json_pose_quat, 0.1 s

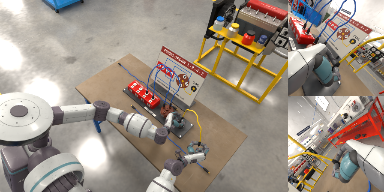R 809 -449 163, 86 44 -26, 46 -89 1, 1, tips 25 42 133, 28 71 135, 9 56 79. L 897 -240 98, 82 -39 -41, -43 -90 0, 1, tips 28 -43 133, 27 -72 136, 9 -56 79. Base. Camera 173 -640 1369, 41 46 -79, 75 -66 0
{"right": {"position": [0.809, -0.449, 0.163], "rotation": [0.142, -0.771, -0.192, -0.591], "gripper": 0.001, "thumb": [0.025, 0.042, 0.133], "index": [0.028, 0.071, 0.135], "middle": [0.009, 0.056, 0.079]}, "left": {"position": [0.897, -0.240, 0.098], "rotation": [0.120, 0.818, -0.186, 0.531], "gripper": 0.001, "thumb": [0.028, -0.043, 0.133], "index": [0.027, -0.072, 0.136], "middle": [0.009, -0.056, 0.079]}, "base": [0.000, 0.000, 0.000]}

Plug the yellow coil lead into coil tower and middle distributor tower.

{"right": {"position": [0.809, -0.449, 0.162], "rotation": [0.142, -0.771, -0.191, -0.590], "gripper": 0.000, "thumb": [0.028, 0.058, 0.126], "index": [0.030, 0.057, 0.126], "middle": [0.009, 0.055, 0.079]}, "left": {"position": [0.898, -0.240, 0.097], "rotation": [0.122, 0.818, -0.186, 0.530], "gripper": 0.002, "thumb": [0.028, -0.042, 0.133], "index": [0.027, -0.073, 0.136]}}
